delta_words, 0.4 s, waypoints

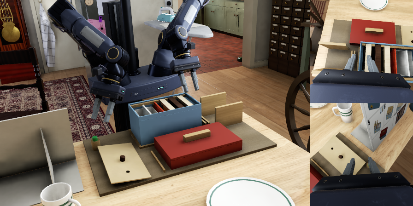R -222 450 977, -32 83 -46, -90 -11 43, 40. L 113 428 1146, 19 84 -51, -94 0 -34, 35. Camera 1364, -3 39 92, 100 7 0

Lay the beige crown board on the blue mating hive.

R right 54 down 53 near 66 tipaway 0 L right 87 up 11 away 39 tipaway 1 ccw 1 open 45
